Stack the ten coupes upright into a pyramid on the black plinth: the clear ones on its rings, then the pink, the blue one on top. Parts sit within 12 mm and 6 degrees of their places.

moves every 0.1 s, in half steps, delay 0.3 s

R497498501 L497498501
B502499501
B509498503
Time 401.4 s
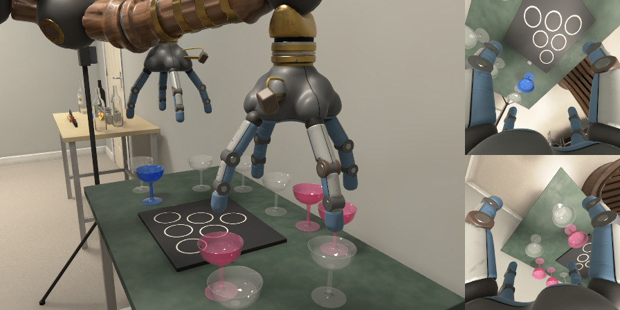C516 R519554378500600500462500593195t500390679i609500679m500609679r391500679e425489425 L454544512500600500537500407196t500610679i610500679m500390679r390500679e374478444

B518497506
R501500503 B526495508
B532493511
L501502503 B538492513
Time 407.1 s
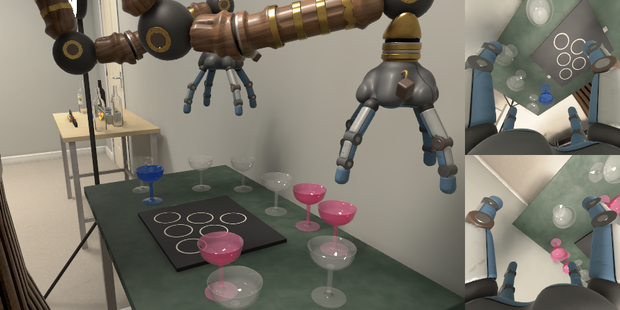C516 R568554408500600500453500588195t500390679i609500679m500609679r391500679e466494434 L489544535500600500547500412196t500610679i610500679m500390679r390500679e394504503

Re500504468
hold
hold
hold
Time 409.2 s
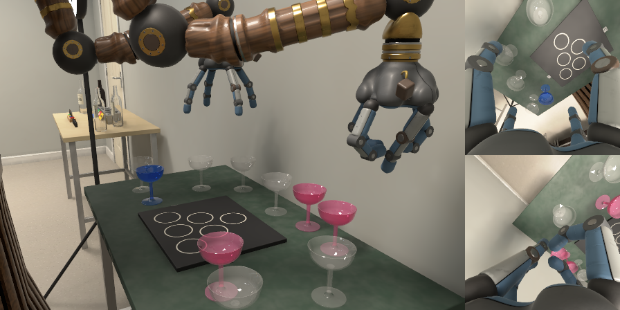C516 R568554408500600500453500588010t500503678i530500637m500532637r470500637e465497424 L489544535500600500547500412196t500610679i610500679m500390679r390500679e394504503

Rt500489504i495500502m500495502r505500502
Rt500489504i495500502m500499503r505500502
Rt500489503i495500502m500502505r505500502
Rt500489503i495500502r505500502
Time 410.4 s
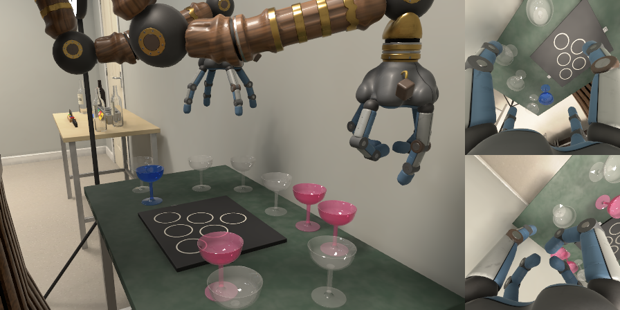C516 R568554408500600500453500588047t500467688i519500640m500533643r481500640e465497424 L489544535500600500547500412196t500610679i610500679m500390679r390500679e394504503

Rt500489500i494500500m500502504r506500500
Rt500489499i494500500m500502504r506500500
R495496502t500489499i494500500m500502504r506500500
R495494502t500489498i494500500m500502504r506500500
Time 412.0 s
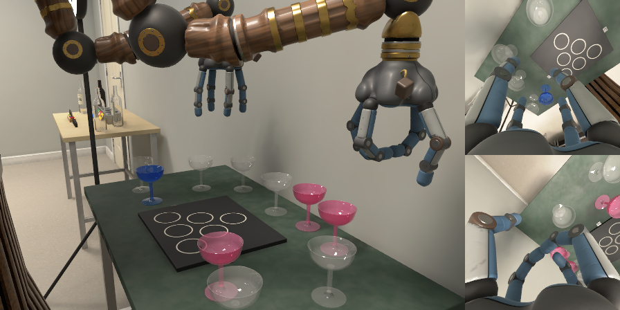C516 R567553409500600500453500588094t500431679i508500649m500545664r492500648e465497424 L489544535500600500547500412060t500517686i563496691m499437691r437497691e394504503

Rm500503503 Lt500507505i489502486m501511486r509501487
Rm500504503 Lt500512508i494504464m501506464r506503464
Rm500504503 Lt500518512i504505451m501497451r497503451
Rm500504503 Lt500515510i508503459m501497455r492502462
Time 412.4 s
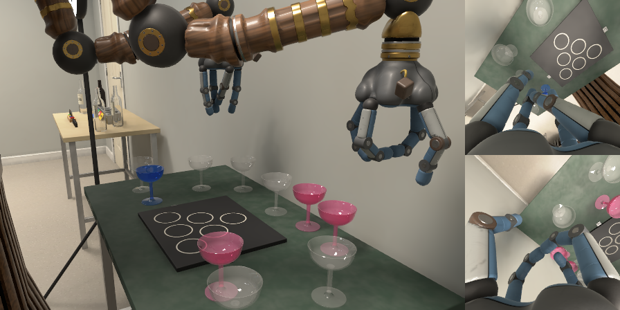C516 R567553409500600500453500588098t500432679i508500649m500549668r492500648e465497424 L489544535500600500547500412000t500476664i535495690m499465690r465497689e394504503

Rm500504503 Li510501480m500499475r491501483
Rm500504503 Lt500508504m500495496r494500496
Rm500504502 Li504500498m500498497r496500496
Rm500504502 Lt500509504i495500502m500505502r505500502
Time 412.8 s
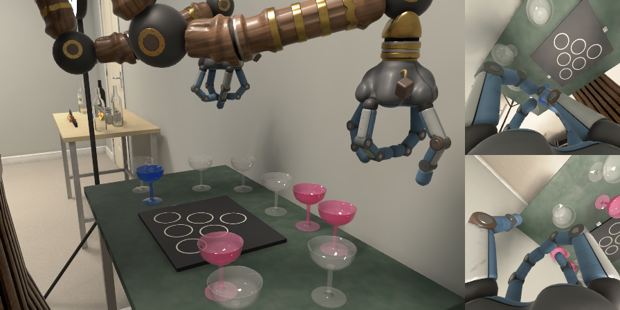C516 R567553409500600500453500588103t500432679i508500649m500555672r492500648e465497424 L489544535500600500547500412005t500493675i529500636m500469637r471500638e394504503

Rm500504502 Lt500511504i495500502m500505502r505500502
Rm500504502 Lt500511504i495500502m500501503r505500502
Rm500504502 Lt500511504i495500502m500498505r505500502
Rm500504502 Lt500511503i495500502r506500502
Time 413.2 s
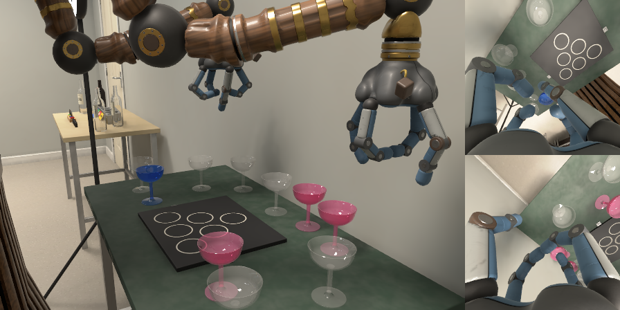C516 R567553409500600500453500588108t500432679i508500649m500560675r492500648e465497424 L489544535500600500547500412015t500503680i531500635m500468636r469500637e394504503

Rm500504502 Lt500511503i494500501m500498504r506500501
Lt500511502i494500501m500498504r506500501
Lt500511502i494500501m500498504r506500501
Lt500511502i494500501m500498504r506500501
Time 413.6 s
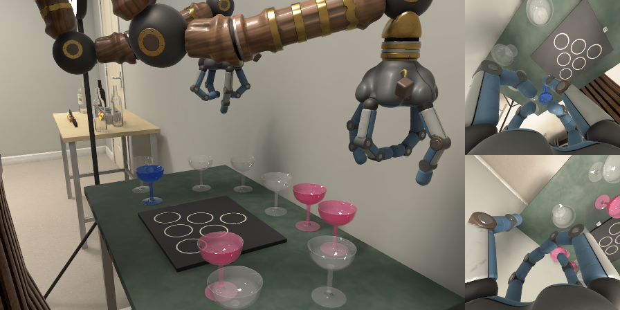C516 R567553409500600500453500588112t500432679i508500649m500564677r492500648e465497424 L489544535500600500547500412028t500516684i526500637m500468641r474500639e394504503

Lt500511501i494500501m500498504r506500501
Lt500511501i494500501m500498504r506500501
Lt500511501i494500501m500498504r506500501
Lt500511500i494500500m500498504r506500500
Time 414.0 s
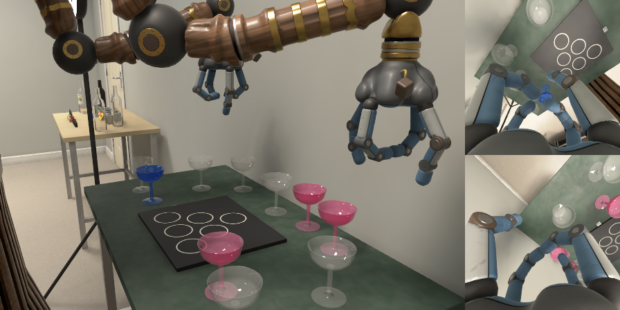C516 R567553409500600500453500588115t500432679i508500649m500567679r492500648e465497424 L489544535500600500547500412045t500530687i518500638m500466646r482500641e394504503

Lt500511500i494500500m500498504r506500500
Lt500511499i494500500m500498504r506500500
L495498502t500511499i494500500m500498504r506500500
Lt500511499i494500500m500498504r506500500
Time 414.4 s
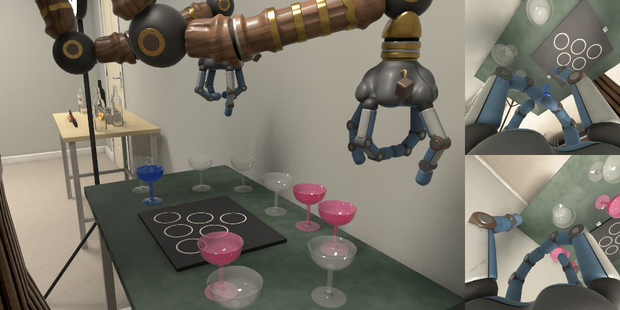C516 R567553409500600500453500588115t500432679i508500649m500567679r492500648e465497424 L489544535500600500547500412064t500546688i510500640m500463652r490500642e394504503

L495498502t500511498i494500500m500498504r506500499
Lt500511498m500497504r507500497
Lt500511497i493500497m500497504
Lt500508496m500497504r507500494
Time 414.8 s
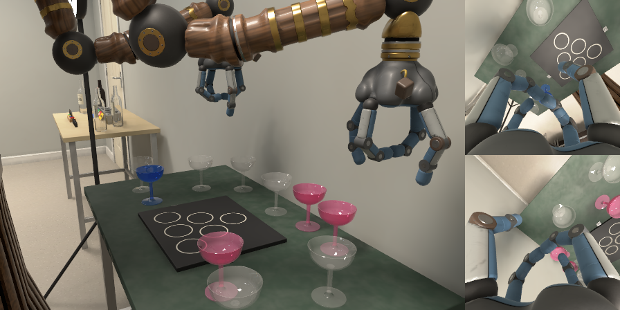C516 R567553409500600500453500588115t500432679i508500649m500567679r492500648e465497424 L488544535500600500547500412081t500561687i509500646m500460657r492500647e394504503

R492506502 L494504506500504500500t500505496i493500495m500497503r508500494
R481524505 L487516518500512500500t500499497i493500494m500497503
R469544510 L481532533500520500500t500494497m500497503
R459560516 L475544544498528499500t500494498m500497503r508500493
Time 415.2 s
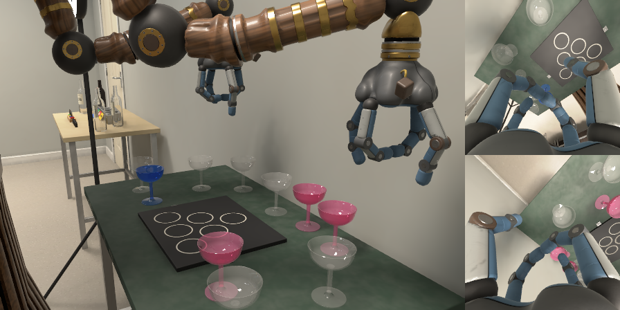C516 R567553409500600500453500588115t500432679i508500649m500567679r492500648e465497424 L488543535500600500547500412096t500572684i508500648m500457661r492500649e394504503

R452574519 L473550547499532497500m500497503
R446586518 L471550550501532498500m500496503
R446588518 L471550550500532500500m500496503
R449582517 L472552549500534500500m500496503
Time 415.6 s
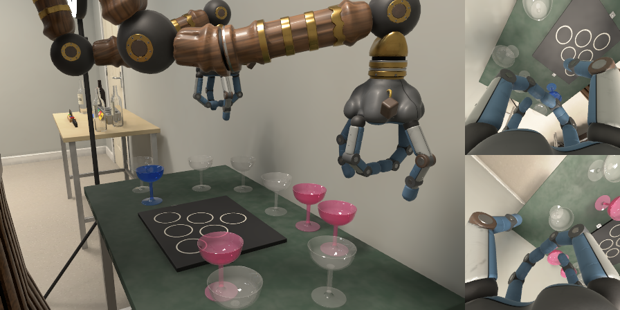C516 R561565411500600500453500588115t500432679i508500649m500567679r492500648e455502421 L485551543500600500531500405096t500568679i508500648m500453666r492500649e389506508

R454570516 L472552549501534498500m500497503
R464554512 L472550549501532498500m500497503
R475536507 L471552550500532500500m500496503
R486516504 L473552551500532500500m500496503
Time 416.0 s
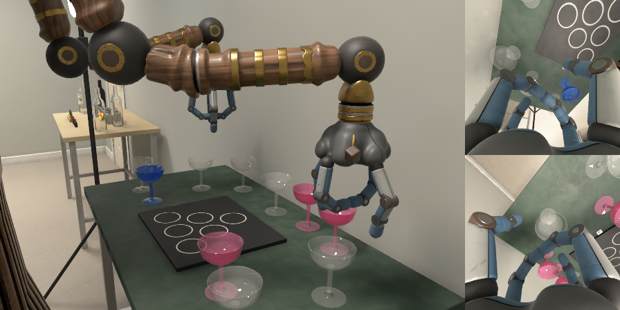C516 R551582414500600500453500588115t500432679i508500649m500567679r492500648e447505419 L480561552500600500509500400099t500568679i508500648m500449669r492500649e385507511

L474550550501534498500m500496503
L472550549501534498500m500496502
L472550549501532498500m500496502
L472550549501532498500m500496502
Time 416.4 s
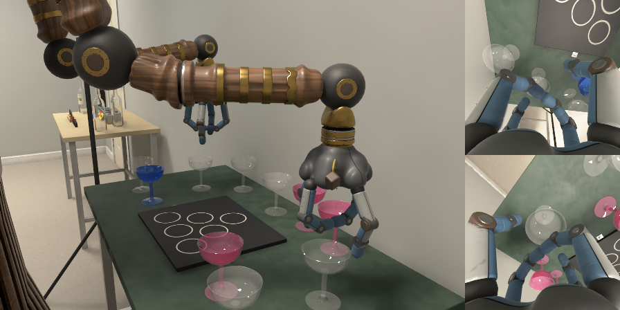C516 R546591416500600500453500588115t500432679i508500649m500567679r492500648e442507417 L474575564499600499480499402105t500567679i508500648m500443674r492500649e382508515

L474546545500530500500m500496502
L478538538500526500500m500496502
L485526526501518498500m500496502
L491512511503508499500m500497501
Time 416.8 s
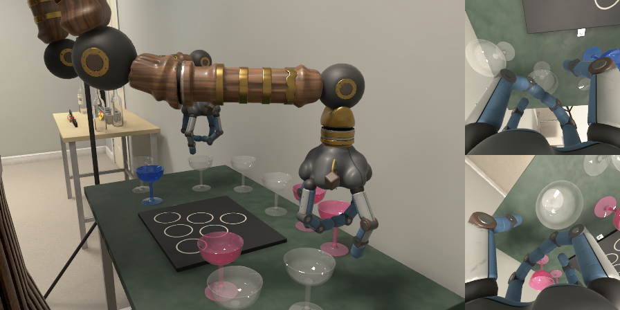C516 R546591416500600500453500588115t500432679i508500649m500567679r492500648e442507417 L468586575500600499457499410110t500567679i508500648m500438677r492500649e382508517

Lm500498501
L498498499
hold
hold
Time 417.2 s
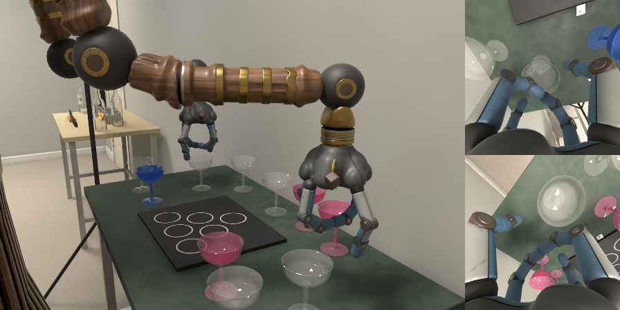C516 R546590416500600500453500588115t500432679i508500649m500567679r492500648e442507417 L466591580500600500447500415114t500568679i508500648m500434679r492500649e382508518

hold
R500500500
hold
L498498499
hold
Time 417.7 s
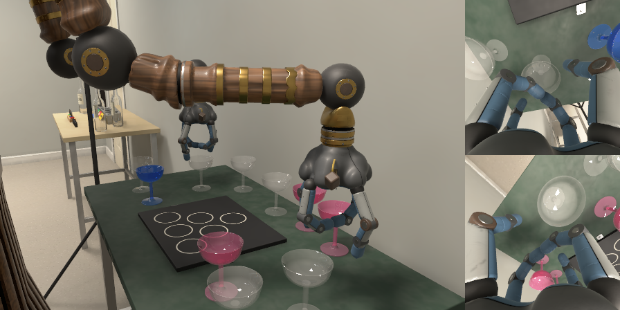C516 R546591416500600500453500588115t500432679i508500649m500567679r492500648e442507417 L466591580500600500447500415115t500568679i508500648m500433679r492500649e383508518

hold
R487490490500506500500
R477480480500512500500
R465480469500516500500
R456486459500520500500
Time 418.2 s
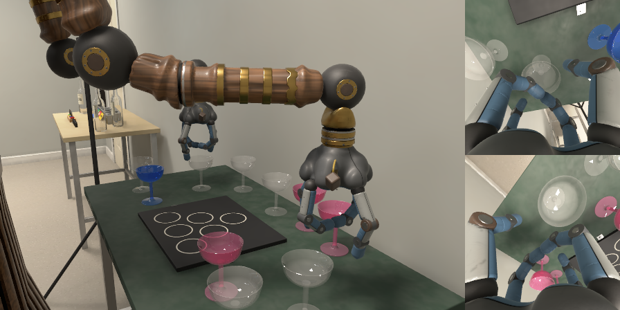C516 R545590415500600500455500589115t500432679i508500649m500567679r492500648e441507416 L466591580500600500447500415115t500568679i508500648m500433679r492500649e383508518

R452498455500522500500
R455508458500520500500
R464516466500518500500
R476518477500514500500
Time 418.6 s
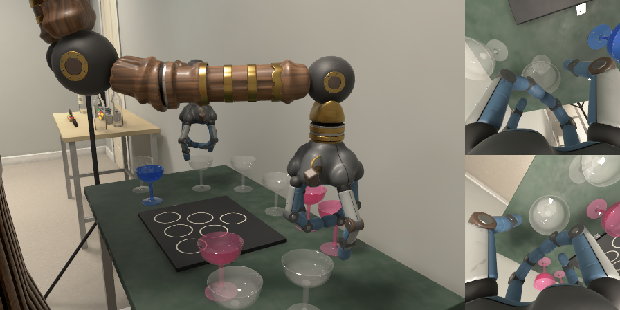C516 R537587407500600500468500595115t500432679i508500649m500567679r492500648e432509411 L466591580500600500447500415115t500568679i508500648m500433679r492500649e383508518

R487510490
R495502497
hold
hold
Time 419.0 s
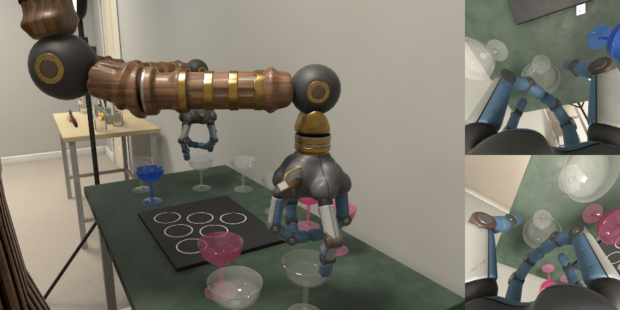C516 R532591402500600500477500597115t500432679i508500649m500567679r492500648e428510408 L466591580500600500447500415115t500568679i508500648m500433679r492500649e383508518

R497520501
R498538499
R498536499
R498522499
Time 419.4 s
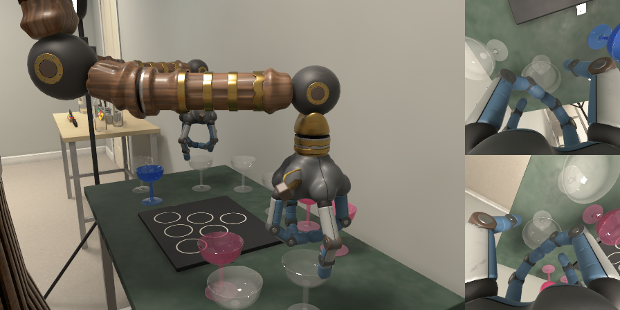C516 R532593402500600500477500597115t500432679i508500649m500567679r492500648e428510408 L466591580500600500447500415115t500568679i508500648m500433679r492500649e383508518

R497510501
hold
hold
hold
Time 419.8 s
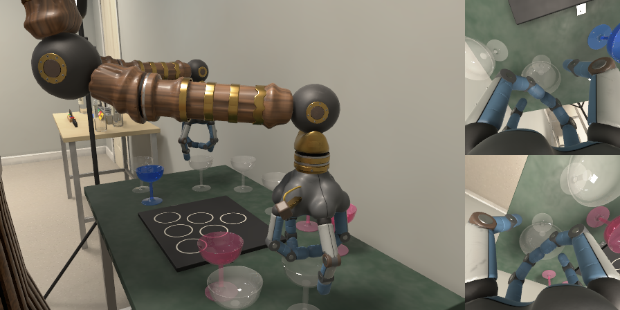C516 R532599402500600500477500597115t500432679i508500649m500567679r492500648e429510408 L466591580500600500447500415115t500568679i508500648m500433679r492500649e383508518

Rt500517500m500490500
hold
Rt500514500m500490500
Rm500491500
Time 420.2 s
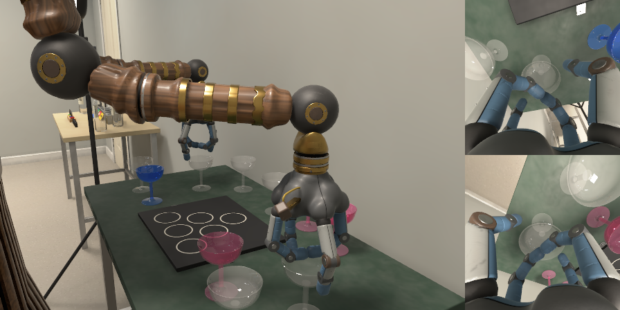C516 R531599402500600500477500597114t500433679i508500649m500567679r492500648e429510408 L466591580500600500447500415115t500568679i508500648m500433679r492500649e383508518

Rm500492500
Rm500493500
Rt500501499m500491500
Rt500503498m500490499
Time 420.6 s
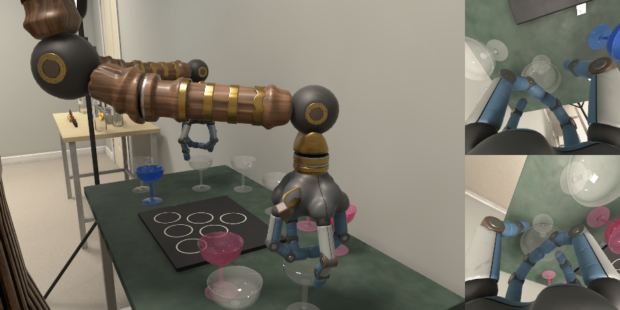C516 R531599402500600500477500597085t500450679i508500649m500555679r492500648e429510408 L466591580500600500447500415115t500568679i508500648m500433679r492500649e383508518

Rt500505497m499489498
Rt500508497m499489497
Rt500511497
Rt500513497m500490497
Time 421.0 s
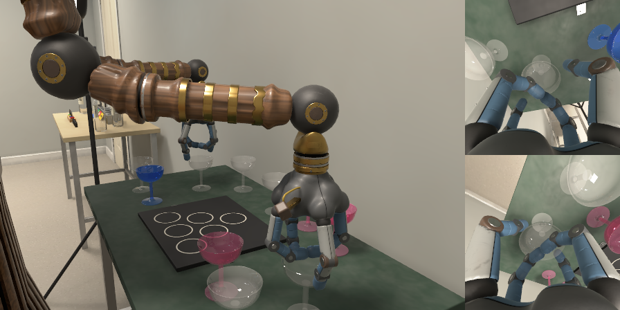C516 R531599402500600500477500597083t500448679i508500649m500550680r492500648e429510408 L466591580500600500447500415115t500568679i508500648m500433679r492500649e383508518

R498494499
R497476501
R495454504
R491432508500502500500
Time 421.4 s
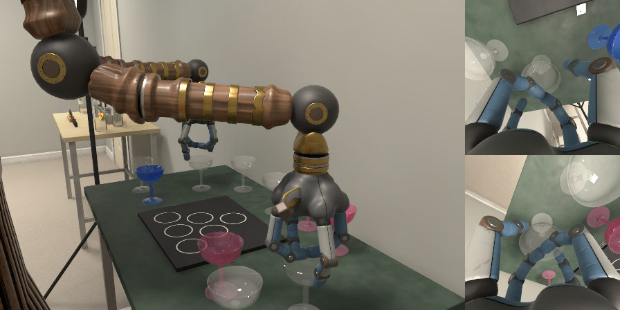C516 R532598402500600500477500597082t500451678i508500649m499553680r492500648e429510408 L466591580500600500447500415115t500568679i508500648m500433679r492500649e383508518

R485418514502504501500
R476412526502506501500
R467412539499506502500
R455420551499506502500
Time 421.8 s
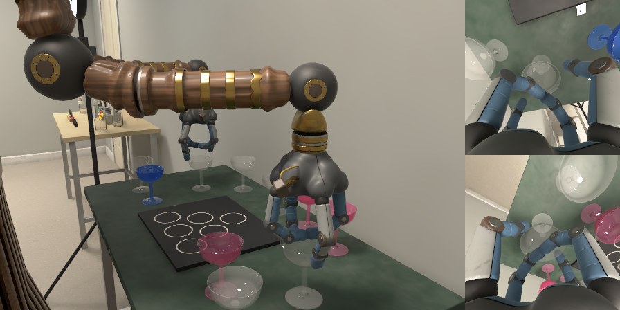C516 R530585403501600500479500598082t500451678i508500649m499553680r492500648e425510406 L466591580500600500447500415115t500568679i508500648m500433679r492500649e383508518

R448430560
R439444567502504501500
R435454574502506501500
R432464576501506503500
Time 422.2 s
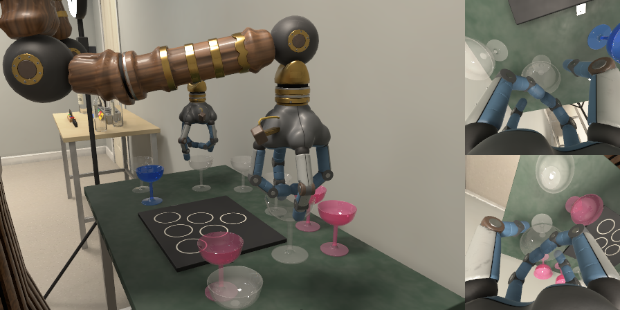C516 R521568414501600499483501599082t500451678i508500649m499553680r492500648e418510403 L466591580500600500447500415115t500568679i508500648m500433679r492500649e383508518

R432472579501506503500
R432480579501506503500
R430486580501506503500
R429494581502506501500
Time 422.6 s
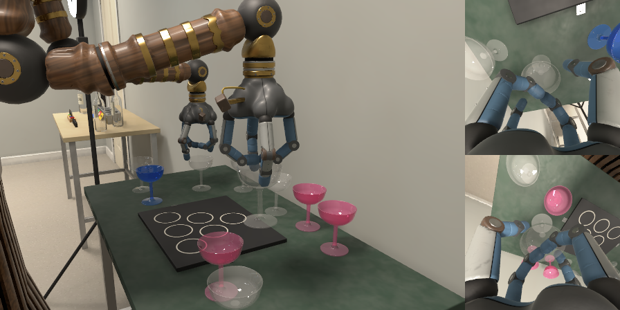C516 R507560430501600499488501599082t500451678i508500649m499553680r492500648e410510398 L466591580500600500447500415115t500568679i508500648m500433679r492500649e383508518

R429504581502504501500
R430512580502504501500
R431520578502506501500
R432526576502506501500
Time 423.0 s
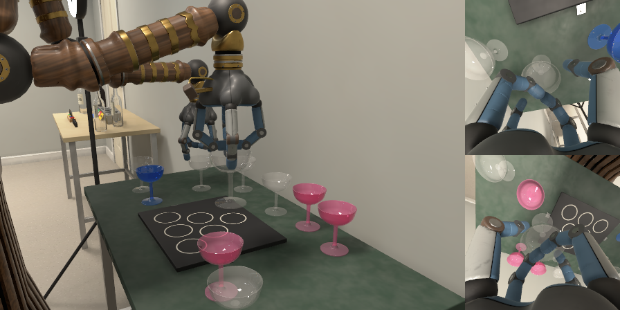C516 R492558447501600499492501600082t500451678i508500649m499553680r492500648e405510395 L466591580500600500447500415115t500568679i508500648m500433679r492500649e383508518

R434532575502506501500
R435540574502506501500
R436544572502504501500
R438550568502504501500
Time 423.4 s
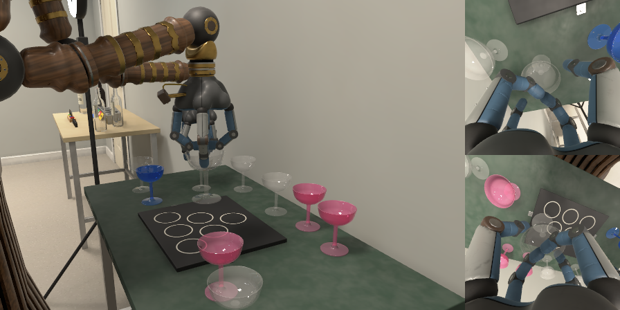C516 R480563462501600499496501600082t500451678i508500649m499553680r492500648e403509394 L466591580500600500447500415115t500568679i508500648m500433679r492500649e383508518

R441554563502506501500
R451558555
R462558543503504499500
R474554526503504499500
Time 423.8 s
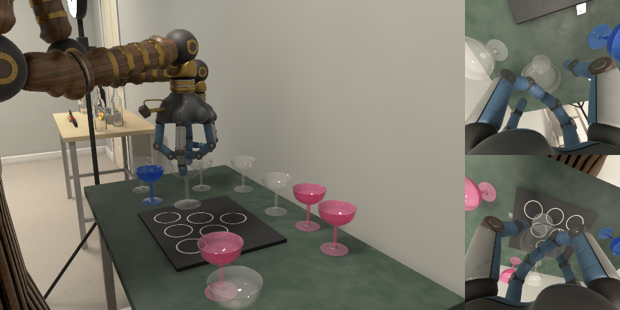C516 R465575480500600499501501600082t500451678i508500649m499553680r492500648e404510396 L466591580500600500447500415115t500568679i508500648m500433679r492500649e383508518

R486544513
R494524503502502501500
hold
hold
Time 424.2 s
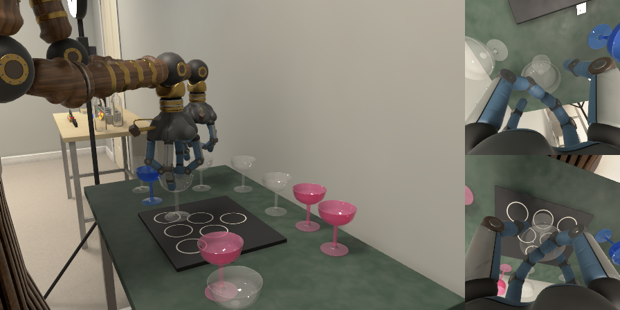C516 R459586486500600499503501600082t500451678i508500649m499553680r492500648e405510397 L466591580500600500447500415115t500568679i508500648m500433679r492500649e383508518

hold
hold
hold
hold
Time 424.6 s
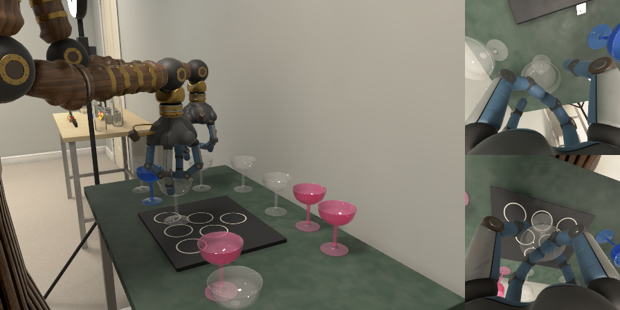C516 R458588487500600500504500600082t500451678i508500649m499553680r492500648e405510397 L466591580500600500447500415115t500568679i508500648m500433679r492500649e383508518

R499498497
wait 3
R498514499 L502518497
R498528499 L506538494
R499530497 L505536496
R501526498 L501524498
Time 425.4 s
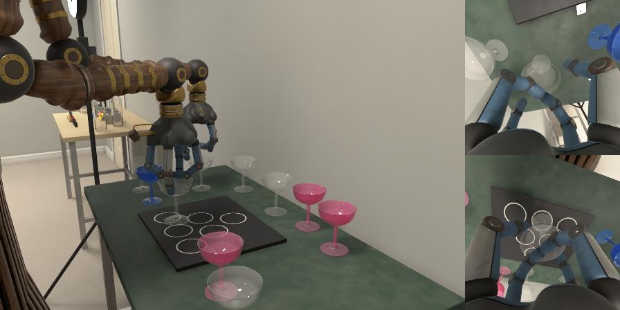C516 R459588486500600500504500600082t500451678i508500649m499553680r492500648e405510398 L466591580500600500447500415115t500568679i508500648m500433679r492500649e383508518

R498518499
R497508498
R497502498
hold
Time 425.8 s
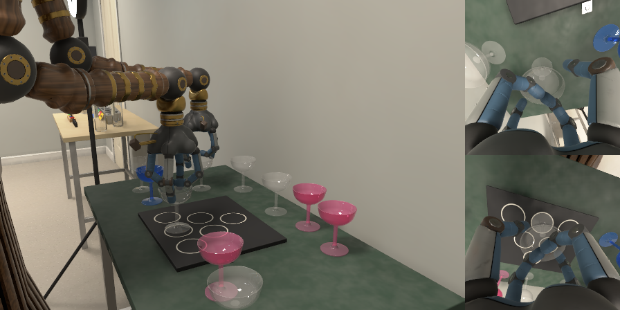C516 R459594486500600500504500600082t500451678i508500649m499553680r492500648e406510398 L467598579500600500447500415115t500568679i508500648m500433679r492500649e385507518

L498500499
hold
Rt500485500m500511500
Rt500483500m500511501 L499498497
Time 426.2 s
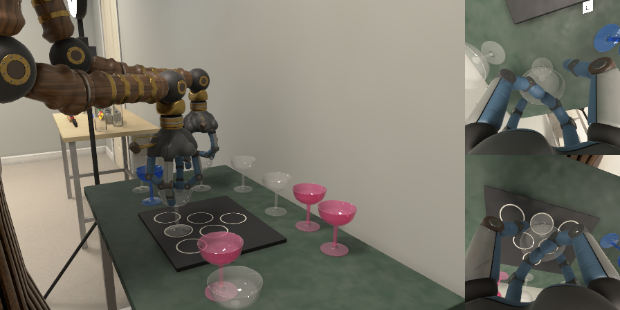C516 R458596486500600500504500600082t500451678i508500649m499553680r492500648e405510398 L467598579500600500447500415115t500568679i508500648m500433679r492500649e385507518

Rt500482500m500513501
Rt500488500m500510500
Rt500496500m501505499
Rt500501501m501502499
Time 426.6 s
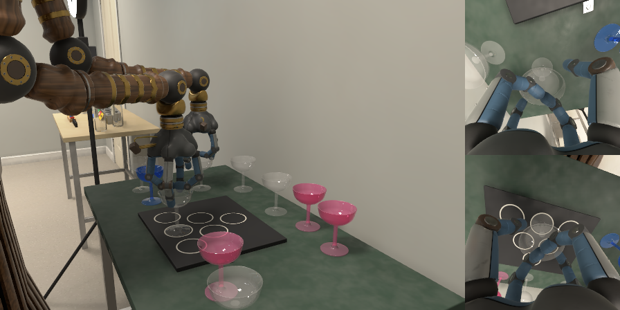C516 R458596486500600500504500600105t500437678i508500649m499561680r492500648e405510398 L467599579500600500447500415115t500568679i508500648m500433679r492500649e385507518

hold
hold
Rt500501500
hold
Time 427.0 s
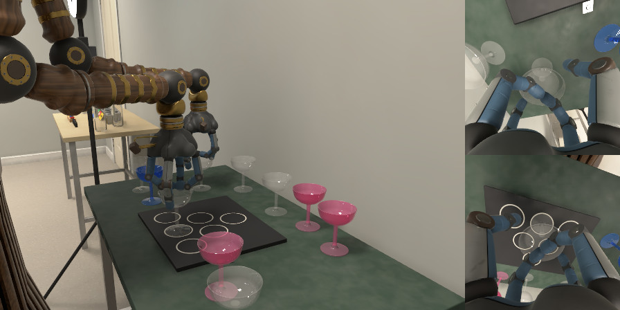C516 R458596486500600500504500600117t500431678i508500649m500568680r492500648e405510398 L467599579500600500447500415115t500568679i508500648m500433679r492500649e385507518

hold
Lt500483500m500510500
hold
Lt500487500m500510500
Lm500510500
Lm500508500
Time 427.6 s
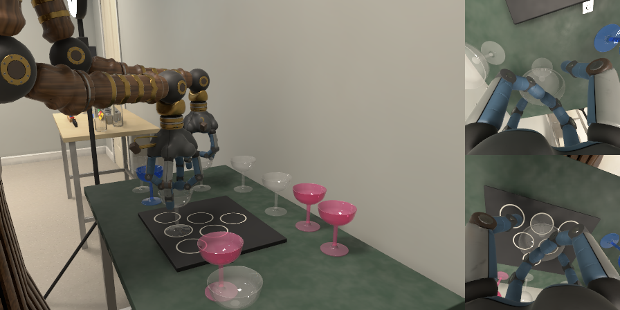C516 R458596486500600500504500600116t500433679i508500649m500568679r492500648e405510398 L467599579500600500447500415095t500554679i508500648m500439679r492500649e385507518

Lm500507500
Lt500498499m500509499
Lt500496498m500512498
Lt500493497m500513497
